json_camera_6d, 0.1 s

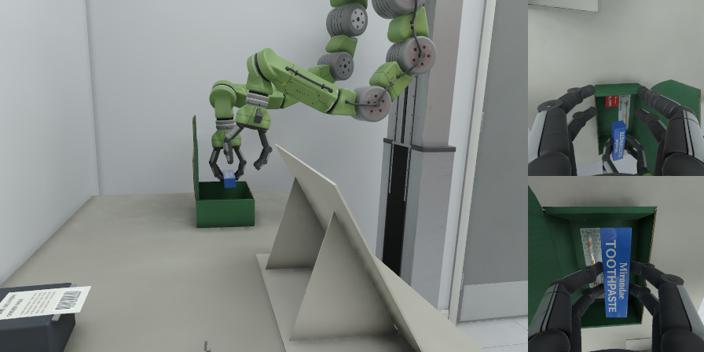R -114 -2 1242, 5 98 21, 99 -8 14, 31, tips 19 -23 146, 18 24 146, -18 23 146, -18 -23 146. L -54 -41 1039, -22 96 16, -97 -19 -18, 59, tips 18 37 147, 18 -37 147, -18 -37 147, -18 37 146. Base. Camera 364, 1 -98 -20
{"right": {"position": [-0.114, -0.002, 1.242], "rotation": [-0.151, -0.202, 0.968, 0.988, -0.075, 0.138], "gripper": 0.031, "thumb": [0.019, -0.023, 0.146], "index": [0.018, 0.024, 0.146], "middle": [-0.018, 0.023, 0.146], "ring": [-0.018, -0.023, 0.146]}, "left": {"position": [-0.054, -0.041, 1.039], "rotation": [0.142, 0.194, -0.971, -0.965, -0.189, -0.179], "gripper": 0.059, "thumb": [0.018, 0.037, 0.147], "index": [0.018, -0.037, 0.147], "middle": [-0.018, -0.037, 0.147], "ring": [-0.018, 0.037, 0.146]}, "base": [0.000, 0.000, 0.000]}

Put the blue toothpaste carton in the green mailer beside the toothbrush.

{"right": {"position": [-0.117, 0.030, 1.246], "rotation": [-0.151, -0.199, 0.968, 0.988, -0.067, 0.141], "gripper": 0.016, "thumb": [0.019, -0.013, 0.143], "index": [0.018, 0.010, 0.142], "middle": [-0.018, 0.011, 0.143], "ring": [-0.018, -0.011, 0.143]}, "left": {"position": [-0.053, -0.041, 1.040], "rotation": [0.142, 0.194, -0.971, -0.966, -0.189, -0.179], "gripper": 0.059, "thumb": [0.018, 0.037, 0.147], "index": [0.018, -0.038, 0.147], "middle": [-0.018, -0.037, 0.147], "ring": [-0.018, 0.038, 0.146]}, "base": [0.000, 0.000, 0.000]}
